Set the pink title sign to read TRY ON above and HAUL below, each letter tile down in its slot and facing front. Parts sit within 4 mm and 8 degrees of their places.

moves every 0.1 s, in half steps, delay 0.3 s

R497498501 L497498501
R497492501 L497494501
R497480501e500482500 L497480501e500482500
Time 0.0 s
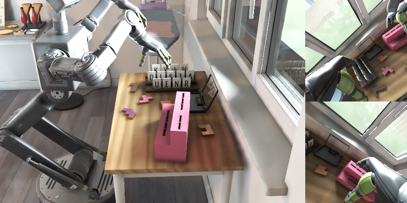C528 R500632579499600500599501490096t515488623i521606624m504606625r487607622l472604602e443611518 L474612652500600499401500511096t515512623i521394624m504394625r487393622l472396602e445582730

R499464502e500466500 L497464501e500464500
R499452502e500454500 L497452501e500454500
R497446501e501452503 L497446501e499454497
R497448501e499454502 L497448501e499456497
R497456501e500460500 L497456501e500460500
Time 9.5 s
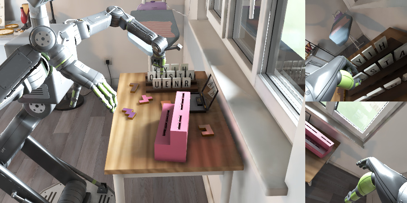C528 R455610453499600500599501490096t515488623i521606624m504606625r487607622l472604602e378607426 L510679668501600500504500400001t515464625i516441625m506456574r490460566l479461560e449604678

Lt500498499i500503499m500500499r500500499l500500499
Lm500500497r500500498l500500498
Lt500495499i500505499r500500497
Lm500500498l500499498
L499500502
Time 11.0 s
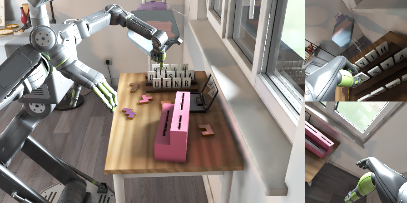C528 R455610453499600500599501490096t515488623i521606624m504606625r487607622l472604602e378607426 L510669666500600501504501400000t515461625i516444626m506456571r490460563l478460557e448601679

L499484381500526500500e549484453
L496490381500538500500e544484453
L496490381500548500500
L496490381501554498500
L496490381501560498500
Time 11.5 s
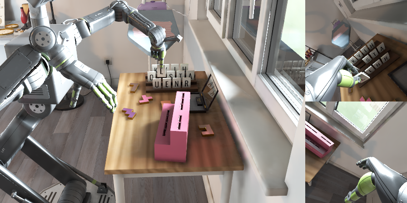C528 R456610453499600500599501490096t515488623i521606624m504606625r487607622l472604602e379607426 L510659639501600501489501401000t515461625i516444626m506456571r490460563l478460557e456595670

L498490382500562500500e533484448
L498490382498560499500e531480444
L497490384498560499500e528484444
L495490383500562500500e527488443
L496490381500562500500e525490442
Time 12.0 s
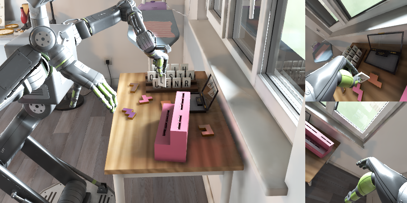C528 R455611453499600500599501490096t515488623i521606624m504606625r487607622l472604602e379607426 L509656606502600501440502420000t515461625i516444626m506456571r490460563l478460557e467591656

L498490382498560499500e522494443
L497488384498560499500e518494445
L497488384498560499500e516496441
L498488382498554499500e515498435
L498490382498546499500e515502428
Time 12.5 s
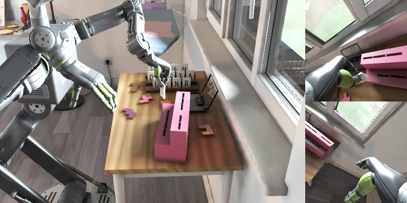C528 R455611453499600500599501490096t515488623i521606624m504606625r487607622l472604602e379607426 L509654573503600501406503465000t515461625i516444626m506456571r490460563l478460557e475588640

L497490384498534499500e513504417
L498490385498522499500e508504406
L497500394500512500500e504510406
L496510410e499516412
L499520441
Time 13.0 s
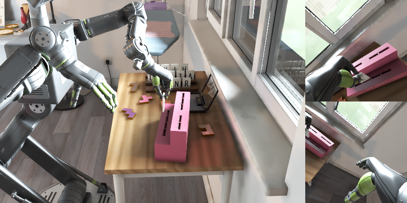C528 R456611453499600500599501490096t515488623i521606624m504606625r487607622l472604602e379607426 L509652540503600500400503507000t515461625i516444626m506456571r490460563l478460557e479587621

L499524473498500499500
L500514493
L499504502
hold
L497498501498500499500
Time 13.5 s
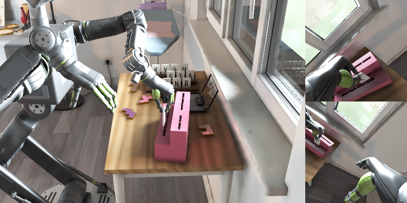C528 R456611453499600500599501490096t515488623i521606624m504606625r487607622l472604602e379607426 L509656522503600500401503511000t515461625i516444626m506456571r490460563l478460557e480591602

R499498502
hold
hold
hold
L499496504
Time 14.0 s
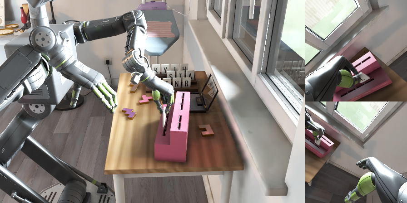C528 R456611453499600500599501490096t515488623i521606624m504606625r487607622l472604602e379607426 L509657522504600499401504511000t515461625i516444626m506456571r490460563l478460557e480592602

L498496506
hold
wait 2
L500508500
L499518497498498499500
L499522497
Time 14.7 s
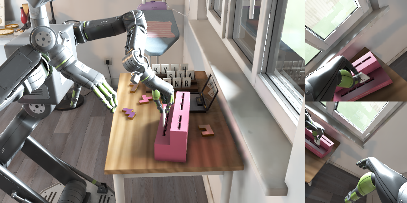C528 R456611453499600500599501490096t515488623i521606624m504606625r487607622l472604602e379607426 L509656523504600499401504511000t515461625i516444626m506456571r490460563l478460557e480592602

L498522499
L497518501
L499510502499500497500
hold
L496498502500500500500
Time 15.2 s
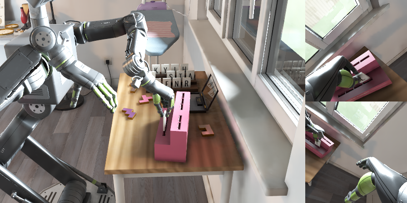C528 R456611453499600500599501490096t515488623i521606624m504606625r487607622l472604602e379607426 L509661522504600499401504510000t515461625i516444626m506456571r490460563l478460557e480595601

hold
L499498502
hold
L499502502
L498504503
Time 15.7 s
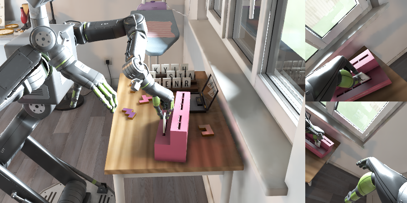C528 R456611453499600500599501490096t515488623i521606624m504606625r487607622l472604602e379607426 L509663522505600499401505510000t515461625i516444626m506456571r490460563l478460557e480596600

L498506503
L498508503
L499508502
L499508502
L499506502e498498492
L499506502
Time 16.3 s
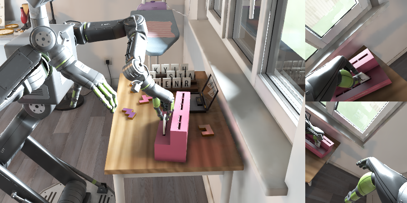C528 R456611453499600500599501490096t515488623i521606624m504606625r487607622l472604602e379607426 L509665522505600499401505510000t515461625i516444626m506456571r490460563l478460557e480597600

L499506502
L498508503
L498506503
L499506502
hold
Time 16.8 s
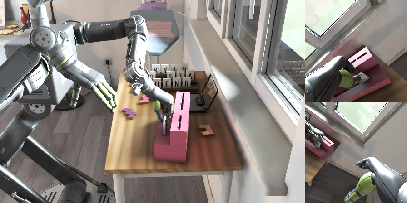C528 R456611453499600500599501490096t515488623i521606624m504606625r487607622l472604602e379607426 L509667522505600499401505510000t515461625i516444626m506456571r490460563l478460557e480598600

hold
hold
L498498503t500498499i500502499
L495496504t500501500i500501500
Lt500502500i500498500
Lt500504500i499496500
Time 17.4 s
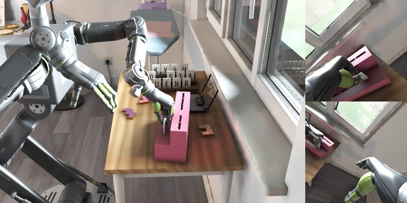C528 R456611453499600500599501490096t515488623i521606624m504606625r487607622l472604602e379607426 L509669521505600499401505510000t515461625i516444626m506456571r490460563l478460557e480599599

Lt500506499i499494499m500500501r500500501l500500501
Lt500504500i499497500m500500502r500500502
Li500499500l501501502
Lt500499500m500500502r500500502l501500501
L499494502t501504499i500496499l500500501
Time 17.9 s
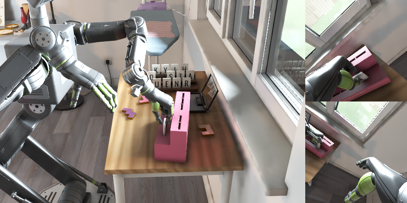C528 R456611453499600500599501490096t515488623i521606624m504606625r487607622l472604602e379607426 L509669522505600499401505510004t515467625i515440626m506456572r490460563l478460557e480598600

L499478502l500500501
L497456508
L496438534t500501500
L495434567e498450567
L497454600501494498500
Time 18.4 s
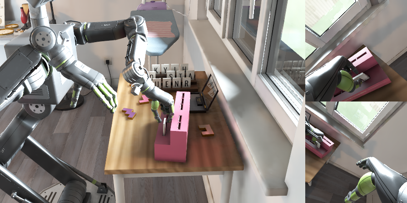C528 R456611453499600500599501490096t515488623i521606624m504606625r487607622l472604602e379607426 L509666522505600499401505510010t515471624i516436625m506456574r490460566l478461559e480598600

L495484620500486500500
L495504628499470502500e493496592
L495512628499456502500e490498575
L494516626499444502500e489502563
L495514628499434502500e488504557
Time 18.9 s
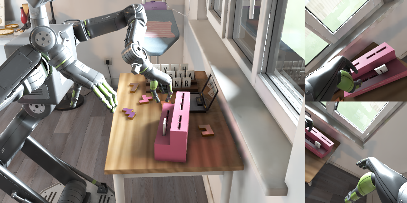C528 R456610453499600500599501490096t515488623i521606624m504606625r487607622l472604602e379607426 L508655545505600499400505502011t515471624i515435625m506456574r490460566l478461559e480589619

L495516628501428503500
L495516628501428503500
L496518630501428503500
L496516630501428503500e478516557
L495516628501428503500e473512561
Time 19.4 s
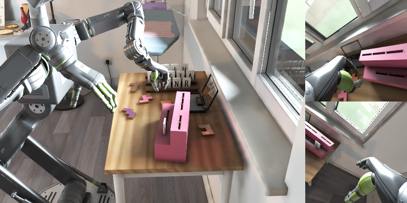C528 R456611453499600500599501490096t515488623i521606624m504606625r487607622l472604602e379607426 L506660579504600499415503448011t515471624i515435625m506456574r490460566l478461559e476590638

L496516626501428503500e471512557
L495518628501430503500
L495516628499436502500
L495516628499448502500
L495518625501460503500
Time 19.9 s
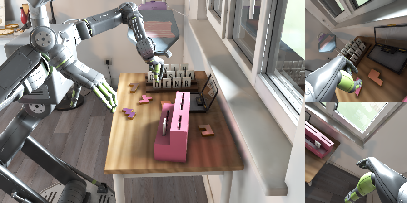C528 R456611453499600500599501490096t515488623i521606624m504606625r487607622l472604602e379607426 L505664613501600501465501406011t515471624i515435625m506456574r490460566l478461559e469594655

L496524616502476501500e448512554
L496528601500490500500e452512545
L496528570e463510533
L497526539
L499514516501500498500
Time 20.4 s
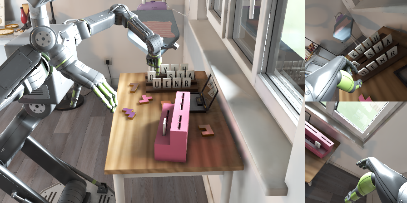C528 R456611453499600500599501490096t515488623i521606624m504606625r487607622l472604602e379607426 L504670646500600500503500400011t515471624i515435625m506456574r490460566l478461559e456600672

L499504504
hold
hold
hold
hold
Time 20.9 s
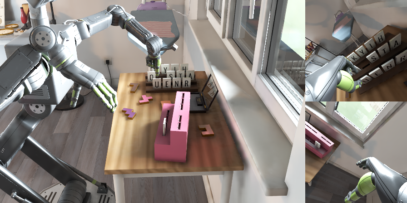C528 R456610453499600500599501490096t515488623i521606624m504606625r487607622l472604602e379607426 L504675654500600500503500400011t515471624i515435625m506456574r490460566l478461559e450602677

hold
L499500497
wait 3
L500510500t500495500i500503500
L500522500
L499532502502498501500i500503500
